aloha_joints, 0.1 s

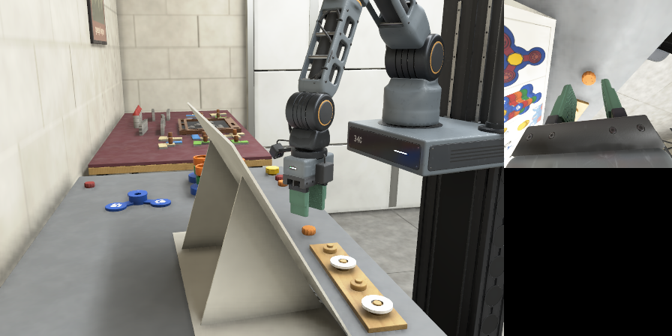R joints -25 45 109 0 26 90, 447 182 59, 0 0 -100, -90 -43 0, 43. Torso joints 594. Base. Camera 859 952 360, -34 -90 -25, -93 36 -1
[-0.440, 0.786, 1.897, -0.006, 0.461, 1.576, 0.46, 0.594, 0.000, 0.000, 0.000]

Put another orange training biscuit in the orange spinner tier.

[-0.441, 0.791, 1.895, 0.004, 0.456, 1.568, 0.46, 0.594, 0.000, 0.000, 0.000]
